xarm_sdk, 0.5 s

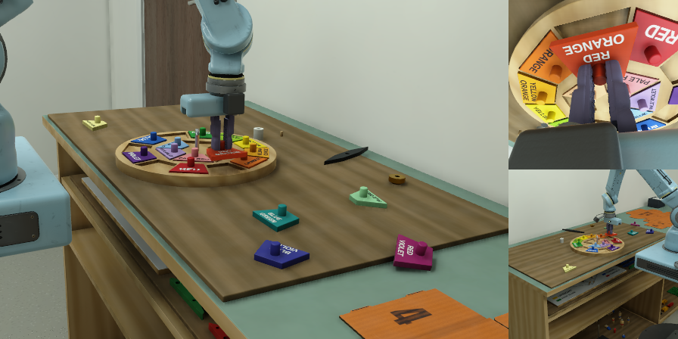R 489 36 834, 0 0 -100, -100 3 0, 11. Base. Camera 3 -894 1126, 48 82 -31, 87 -50 4
arm.set_servo_cartesian([489.3, 35.7, 834.1, 179.9, -0.2, -92.0])
arm.set_gripper_position(132)
base.move(0.0, 0.0, 0.0)

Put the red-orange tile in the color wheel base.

arm.set_servo_cartesian([490.1, 33.9, 810.8, 180.1, 0.3, -92.0])
arm.set_gripper_position(0)
base.move(0.0, 0.2, 0.0)
